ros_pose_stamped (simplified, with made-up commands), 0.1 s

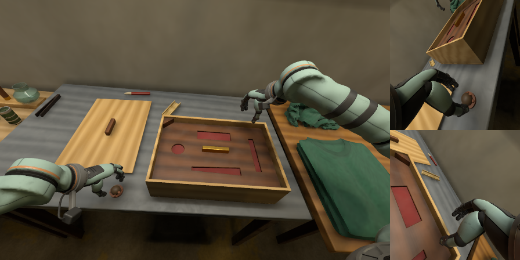R 519 -361 171, 0 -1 -100, 100 0 0, 50, tips 13 8 105, 18 70 106, 3 70 106. L 451 104 51, -1 0 -100, -64 77 1, 42, tips 12 -12 105, 18 -67 105, 3 -67 105. Base. Head -19 35. Camera 192 -29 524, 63 -27 -73, -32 -95 7
right_pose: {position: {x: 0.5193, y: -0.3612, z: 0.1709}, orientation: {x: 0.705, y: 0.709, z: -0.001, w: 0.004}}
right_gripper: {position: 0.0498}
right_thumb: {thumb_x: 0.0128, thumb_y: 0.0080, thumb_z: 0.1047}
right_index: {index_x: 0.0180, index_y: 0.0703, index_z: 0.1057}
right_middle: {middle_x: 0.0030, middle_y: 0.0704, middle_z: 0.1056}
left_pose: {position: {x: 0.4506, y: 0.1037, z: 0.0514}, orientation: {x: 0.339, y: -0.941, z: -0.002, w: 0.003}}
left_gripper: {position: 0.0420}
left_thumb: {thumb_x: 0.0124, thumb_y: -0.0120, thumb_z: 0.1046}
left_index: {index_x: 0.0180, index_y: -0.0668, index_z: 0.1054}
left_middle: {middle_x: 0.0033, middle_y: -0.0666, middle_z: 0.1049}
base: {forward: 0.0000, left: 0.0000, turn_left: 0.000}
head: {pan: -0.332, tilt: 0.610}

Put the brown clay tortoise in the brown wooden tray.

right_gripper: {position: 0.0503}
right_thumb: {thumb_x: 0.0131, thumb_y: 0.0076, thumb_z: 0.1046}
right_index: {index_x: 0.0180, index_y: 0.0705, index_z: 0.1057}
right_middle: {middle_x: 0.0030, middle_y: 0.0705, middle_z: 0.1056}
left_pose: {position: {x: 0.4505, y: 0.1034, z: 0.0385}, orientation: {x: 0.332, y: -0.943, z: -0.001, w: 0.005}}
left_gripper: {position: 0.0389}
left_thumb: {thumb_x: 0.0129, thumb_y: -0.0150, thumb_z: 0.1046}
left_index: {index_x: 0.0180, index_y: -0.0648, index_z: 0.1054}
left_middle: {middle_x: 0.0033, middle_y: -0.0655, middle_z: 0.1049}
head: {pan: -0.331, tilt: 0.610}
